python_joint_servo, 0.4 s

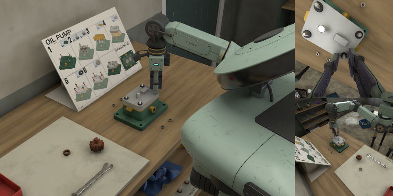R joints 76 111 -73 97 -66 103 -18, 665 -185 108, 0 0 -100, 71 -70 0, 24. Torso joints 581. Base. Camera -154 598 848, 61 -55 -57, -67 -75 1
arm.servo_j([1.321, 1.938, -1.274, 1.689, -1.160, 1.802, -0.322])
arm.gripper.move(0.024)
torso.move(0.581)
base.move(0.000, 0.000, 0.000)

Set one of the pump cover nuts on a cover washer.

arm.servo_j([1.429, 1.971, -1.190, 1.782, -1.083, 1.826, -0.223])
